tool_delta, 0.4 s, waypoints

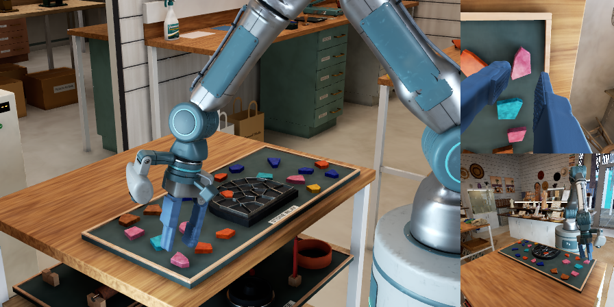R -123 576 1026, -22 97 -13, -80 -25 -54, 35. Base. Camera 1516, 0 35 93, 100 1 0

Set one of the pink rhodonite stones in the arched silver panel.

R502491529501500501500 B500500500
